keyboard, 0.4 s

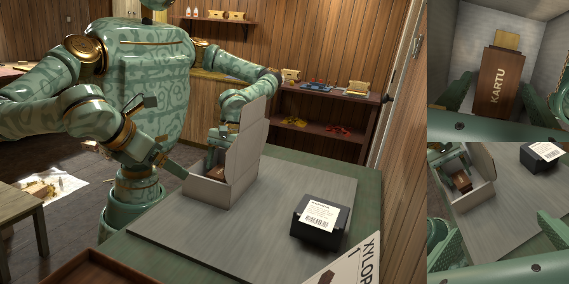R -81 294 608, 58 65 49, 65 -1 -76, 110. L 57 446 906, -10 98 -19, -89 0 46, 73. Base. Camera 519, 3 37 93, 100 -7 0

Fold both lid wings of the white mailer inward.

L> a12 r48 w7
